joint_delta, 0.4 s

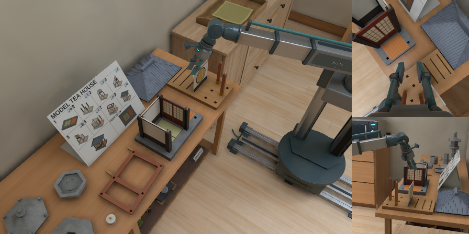R joints 64 100 137 137 13 -77 -29, 452 -706 228, 36 -25 -90, -57 -82 0, 30. Torso joints 573. Base. Camera 1373 -176 1182, -52 -35 -78, -56 83 0

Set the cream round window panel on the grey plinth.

R571492501501588426236500
